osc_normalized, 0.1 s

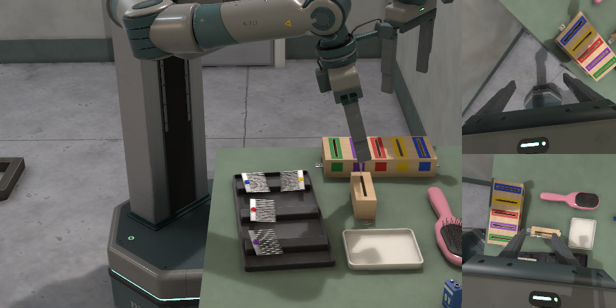R 793 -334 113, 20 16 -96, 65 -76 1, 69. L 703 -36 121, 0 0 -100, 0 -100 0, 128. Camera 1450 -1370 759, -60 64 -48, 74 67 -3

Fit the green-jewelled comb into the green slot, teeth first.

[-0.117, 0.081, 0.003, 0.000, 0.000, 0.000, 0.08, 0.000, 0.000, 0.000, 0.000, 0.000, 0.000, -1.00]
